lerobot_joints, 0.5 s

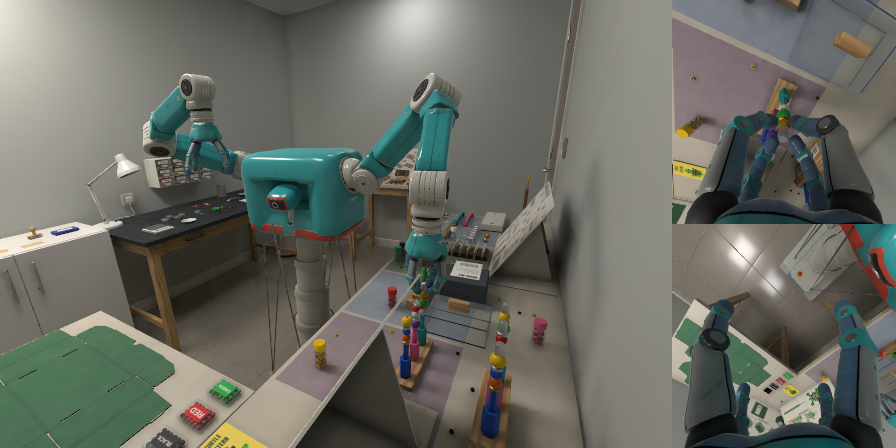R joints 108 36 -50 96 115 -114 2, 349 -60 398, 0 0 -100, 0 100 0, 126, tips 0 -73 123, 72 0 123, 0 72 123, -72 0 123. L joints -17 138 -19 106 -41 48 149, 323 559 159, 1 -1 -100, -93 36 -1, 21, tips 0 17 123, 18 0 123, 0 -17 123, -17 0 123. Torso joints 423. Base. Camera 935 734 496, -80 -52 -29, -53 85 -5
{"right_j1.pos": 107.5, "right_j2.pos": 36.1, "right_j3.pos": -49.8, "right_j4.pos": 95.9, "right_j5.pos": 114.9, "right_j6.pos": -114.0, "right_j7.pos": 2.4, "right_grip.pos": 100, "right_thumb_x.pos": 0.0, "right_thumb_y.pos": -72.6, "right_thumb_z.pos": 123.2, "right_index_x.pos": 72.4, "right_index_y.pos": 0.0, "right_index_z.pos": 123.3, "right_middle_x.pos": 0.0, "right_middle_y.pos": 72.4, "right_middle_z.pos": 123.3, "right_ring_x.pos": -72.4, "right_ring_y.pos": 0.0, "right_ring_z.pos": 123.3, "left_j1.pos": -16.8, "left_j2.pos": 137.6, "left_j3.pos": -18.8, "left_j4.pos": 105.6, "left_j5.pos": -41.3, "left_j6.pos": 47.6, "left_j7.pos": 149.3, "left_grip.pos": 17, "left_thumb_x.pos": 0.0, "left_thumb_y.pos": 17.3, "left_thumb_z.pos": 123.2, "left_index_x.pos": 17.9, "left_index_y.pos": 0.0, "left_index_z.pos": 123.4, "left_middle_x.pos": 0.0, "left_middle_y.pos": -17.4, "left_middle_z.pos": 123.2, "left_ring_x.pos": -17.3, "left_ring_y.pos": 0.0, "left_ring_z.pos": 123.2, "t1.pos": 422.6, "forward.pos": 0.0, "left.pos": 0.0, "turn_left.pos": 0.0}

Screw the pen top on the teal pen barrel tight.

{"right_j1.pos": 107.5, "right_j2.pos": 36.1, "right_j3.pos": -49.8, "right_j4.pos": 95.9, "right_j5.pos": 114.9, "right_j6.pos": -114.0, "right_j7.pos": 2.4, "right_grip.pos": 100, "right_thumb_x.pos": 0.0, "right_thumb_y.pos": -72.5, "right_thumb_z.pos": 123.2, "right_index_x.pos": 72.3, "right_index_y.pos": 0.0, "right_index_z.pos": 123.3, "right_middle_x.pos": 0.0, "right_middle_y.pos": 72.3, "right_middle_z.pos": 123.3, "right_ring_x.pos": -72.3, "right_ring_y.pos": 0.0, "right_ring_z.pos": 123.3, "left_j1.pos": -16.7, "left_j2.pos": 137.6, "left_j3.pos": -18.8, "left_j4.pos": 105.5, "left_j5.pos": -41.3, "left_j6.pos": 47.8, "left_j7.pos": 149.1, "left_grip.pos": 9, "left_thumb_x.pos": 0.0, "left_thumb_y.pos": 11.9, "left_thumb_z.pos": 123.2, "left_index_x.pos": 12.0, "left_index_y.pos": 0.0, "left_index_z.pos": 123.4, "left_middle_x.pos": 0.0, "left_middle_y.pos": -12.9, "left_middle_z.pos": 123.2, "left_ring_x.pos": -12.8, "left_ring_y.pos": 0.0, "left_ring_z.pos": 123.2, "t1.pos": 422.6, "forward.pos": 0.0, "left.pos": 0.0, "turn_left.pos": 0.0}
